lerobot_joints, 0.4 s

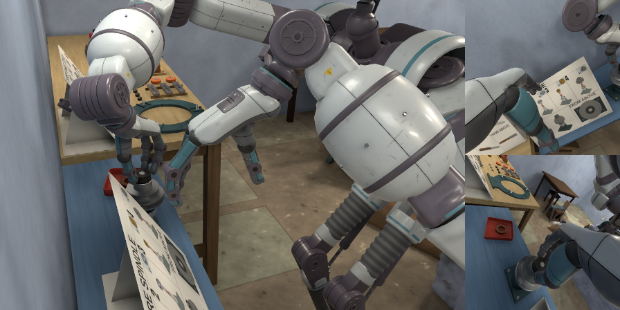R joints 137 12 -115 80 -54 108 22, 695 -11 195, -1 0 -100, -78 -62 1, 35, tips 22 30 153, 34 85 154, 9 86 154. L joints 90 61 -31 128 66 -102 48, 628 298 333, 0 0 -100, -100 0 0, 119, tips 22 14 152, 30 -130 154, 6 -130 154. Torso joints 401. Base. Camera 841 833 703, -36 -80 -48, -92 39 4
{"right_j1.pos": 137.4, "right_j2.pos": 12.0, "right_j3.pos": -114.7, "right_j4.pos": 79.8, "right_j5.pos": -54.4, "right_j6.pos": 108.0, "right_j7.pos": 22.4, "right_grip.pos": 29, "right_thumb_x.pos": 21.8, "right_thumb_y.pos": 29.8, "right_thumb_z.pos": 153.4, "right_index_x.pos": 33.9, "right_index_y.pos": 85.0, "right_index_z.pos": 154.4, "right_middle_x.pos": 8.7, "right_middle_y.pos": 85.6, "right_middle_z.pos": 154.5, "left_j1.pos": 90.1, "left_j2.pos": 61.1, "left_j3.pos": -31.1, "left_j4.pos": 127.6, "left_j5.pos": 65.7, "left_j6.pos": -102.2, "left_j7.pos": 48.2, "left_grip.pos": 100, "left_thumb_x.pos": 21.5, "left_thumb_y.pos": 13.6, "left_thumb_z.pos": 151.9, "left_index_x.pos": 29.9, "left_index_y.pos": -129.6, "left_index_z.pos": 153.6, "left_middle_x.pos": 5.8, "left_middle_y.pos": -130.1, "left_middle_z.pos": 154.5, "t1.pos": 401.0, "forward.pos": 0.0, "left.pos": 0.0, "turn_left.pos": 0.0}

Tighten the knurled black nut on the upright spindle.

{"right_j1.pos": 142.1, "right_j2.pos": 12.6, "right_j3.pos": -115.9, "right_j4.pos": 95.8, "right_j5.pos": -79.6, "right_j6.pos": 104.3, "right_j7.pos": -16.0, "right_grip.pos": 39, "right_thumb_x.pos": 21.8, "right_thumb_y.pos": 24.8, "right_thumb_z.pos": 152.4, "right_index_x.pos": 33.9, "right_index_y.pos": 91.2, "right_index_z.pos": 154.3, "right_middle_x.pos": 8.8, "right_middle_y.pos": 90.6, "right_middle_z.pos": 154.5, "left_j1.pos": 90.1, "left_j2.pos": 61.1, "left_j3.pos": -31.1, "left_j4.pos": 127.7, "left_j5.pos": 65.7, "left_j6.pos": -102.2, "left_j7.pos": 48.3, "left_grip.pos": 100, "left_thumb_x.pos": 21.5, "left_thumb_y.pos": 13.6, "left_thumb_z.pos": 151.9, "left_index_x.pos": 29.9, "left_index_y.pos": -129.6, "left_index_z.pos": 153.6, "left_middle_x.pos": 5.8, "left_middle_y.pos": -130.1, "left_middle_z.pos": 154.5, "t1.pos": 401.1, "forward.pos": 0.0, "left.pos": 0.0, "turn_left.pos": 0.0}
